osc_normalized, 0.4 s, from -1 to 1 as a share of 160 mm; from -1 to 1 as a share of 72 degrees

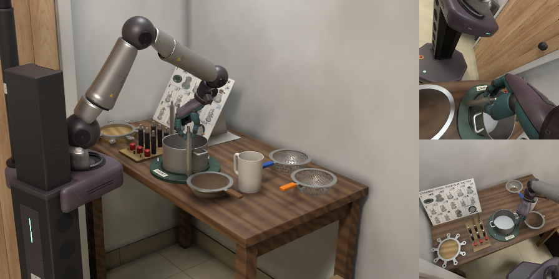R 444 -120 184, 13 -2 -99, -55 83 -9, 12, tips 15 33 124, 24 60 125, 7 61 125, -10 43 56, -22 42 51. Base. Camera -1103 -1334 937, 75 55 -36, 59 -81 1

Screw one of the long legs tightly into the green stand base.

[0.014, 0.008, -0.055, -0.008, 0.013, 0.007, 1.00, 0.000, 0.000, 0.000, 0.000, 0.000, 0.000, 0.000, 0.000, 0.000, 0.000, 0.000, 0.000, 0.000, 0.000, 0.000, 0.000, 0.000, 0.000]
